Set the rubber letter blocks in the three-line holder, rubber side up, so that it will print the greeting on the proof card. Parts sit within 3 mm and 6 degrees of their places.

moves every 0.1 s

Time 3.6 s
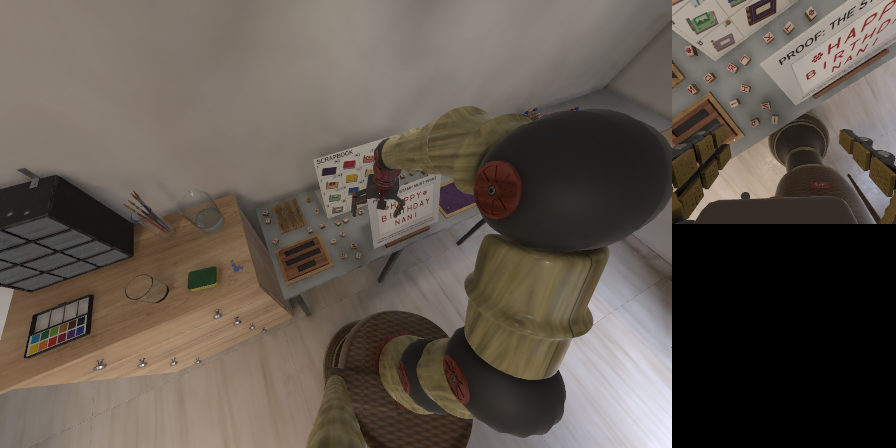C559 R537669359500600500599500489132e548535278

R501498499
R501498499 B501499503
B503495511
B506490521
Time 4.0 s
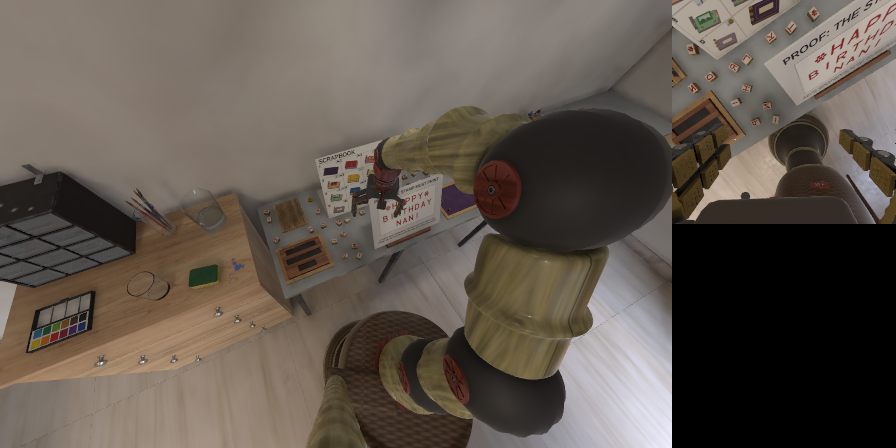C559 R538669360500600500599500489132e549534278

B510485532
B513481542
B516477552
B519473560
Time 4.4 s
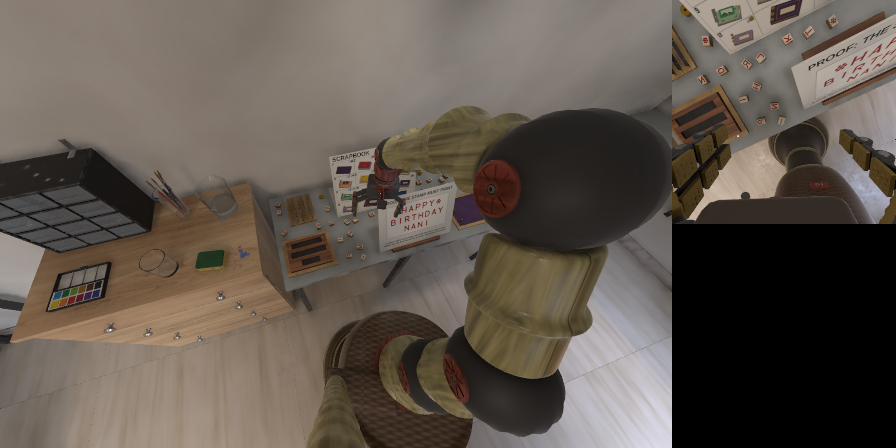C559 R538669360500600500599500489132e548535278

B522469567
B524467573
B525466578
B526465581
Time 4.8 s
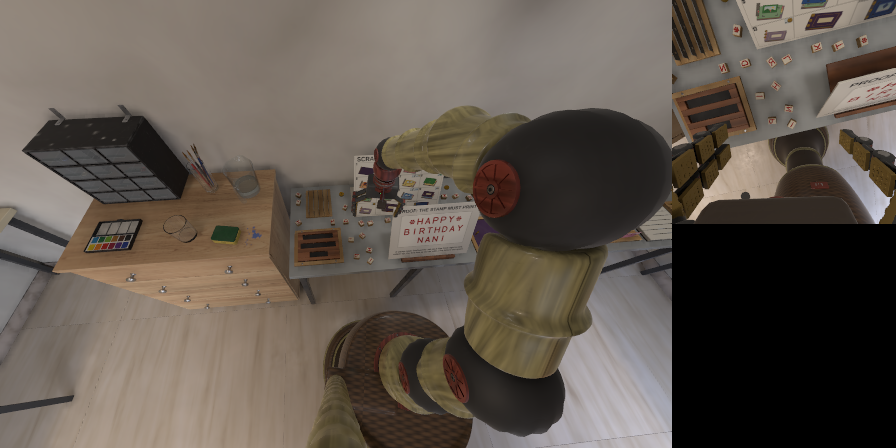C559 R537669360500600500599500489132e547535278

B527464582
B527463582
B526464580
B525466577
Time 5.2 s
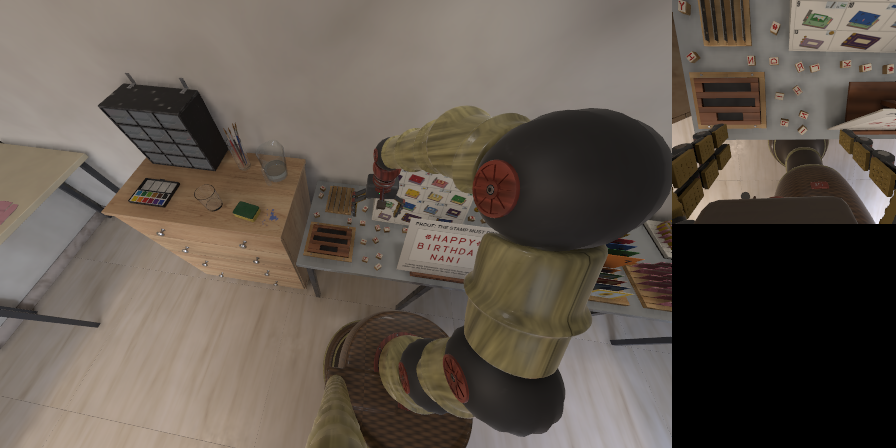C559 R537669360500600500599500489132e547535277

B523468572
B521470566
B519474559
B516477551
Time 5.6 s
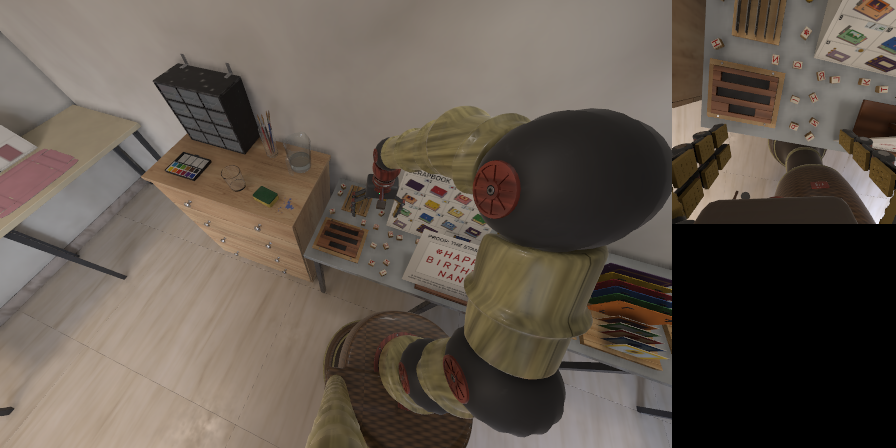C559 R537669359500600500599500489132e547535277

B513481541
B510486530
B506491520
hold
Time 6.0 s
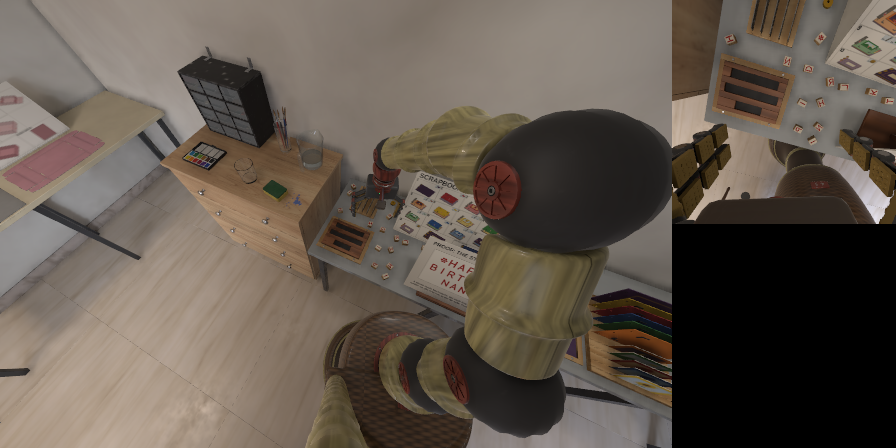C560 R537669359500600500599500489132e547535277

hold
hold
hold
hold
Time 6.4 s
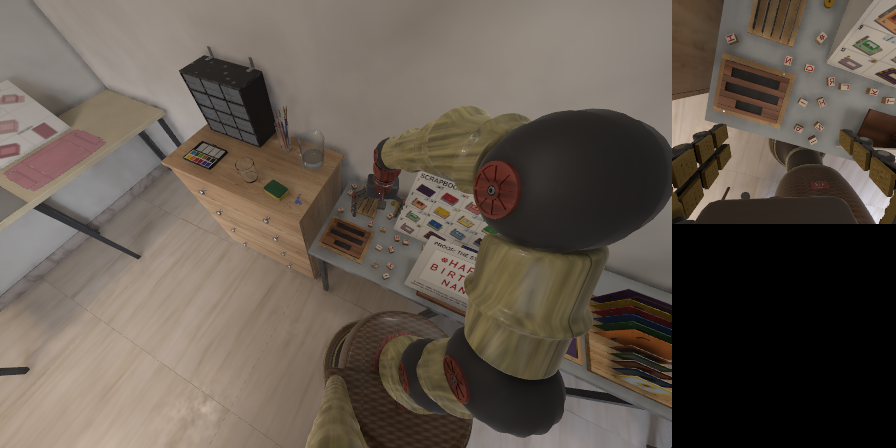C559 R537669359500600500599500489132e548534278

R504504504500497500460
R507510508499494500460
R511520516498490500460
R516527523497486500500
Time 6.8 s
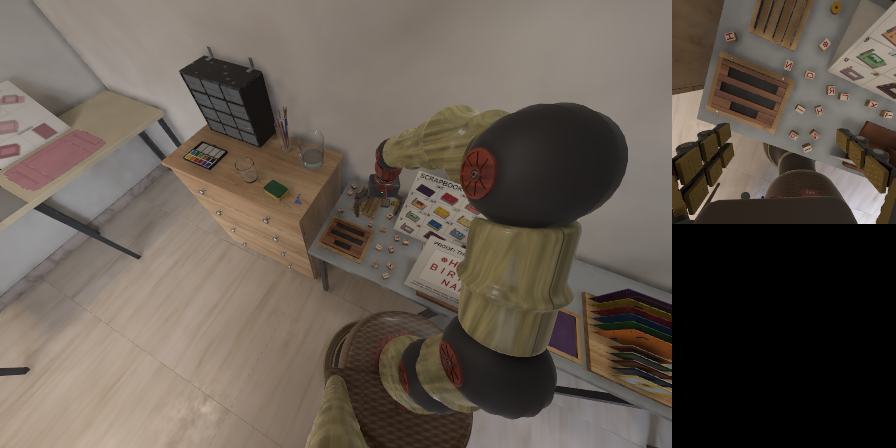C559 R540675365500600498600500500123e548537285

R521534528496483500460
R524537531495482500460
R525538533495481499460
R525537535496481498460
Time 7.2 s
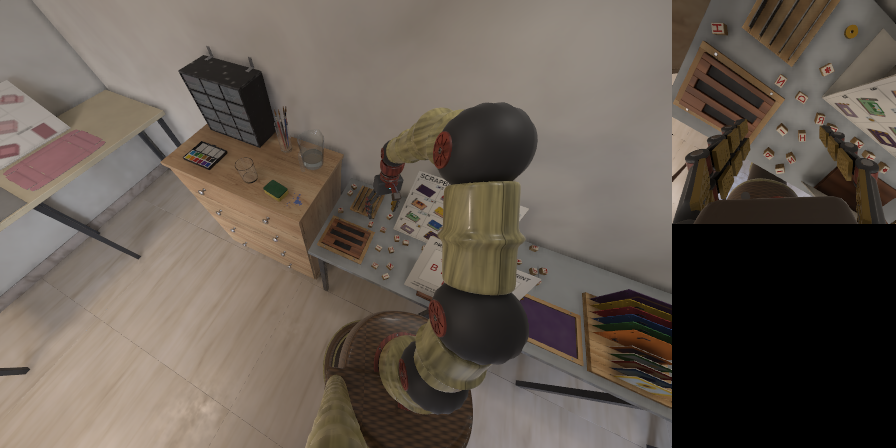C560 R550691378502599489596501527087e551550305

R524536535497481498460
R525536535497481498460
R527537534498481498464
R530538532498483498500
